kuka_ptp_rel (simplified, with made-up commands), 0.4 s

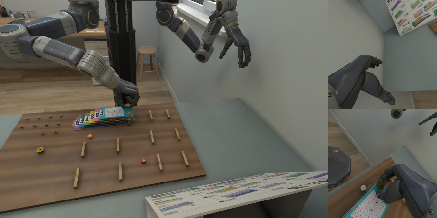R joints 53 80 -94 92 113 -68 -65, 434 -142 872, 0 0 -100, -12 99 0, 20, tips 15 29 124, 24 64 125, 7 64 125, -10 40 66, -21 39 60. L joints 48 58 -30 106 38 -111 13, 496 337 1032, 4 1 -100, -99 -10 -4, 96, tips 15 12 123, 21 -106 124, 4 -106 125, -13 -107 122, -28 -104 102. Torso joints 527. Base. Camera 1000 -305 1311, -67 41 -62, 47 88 8

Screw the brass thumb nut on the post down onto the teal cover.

R: PTP_REL {A1 2.63, A2 1.10, A3 -1.66, A4 4.05, A5 -2.64, A6 6.20, A7 8.65}
R: GRIP(13.5)
R: SET_thumb({thumb_x 0.1, thumb_y 2.8, thumb_z 0.1})
R: SET_index({index_x 0.7, index_y -1.4, index_z 0.3})
R: SET_middle({middle_x 0.0, middle_y 2.2, middle_z 0.4})
L: PTP_REL {A1 -0.02, A2 0.07, A3 0.03, A4 -0.08, A5 0.03, A6 -0.02, A7 -0.01}
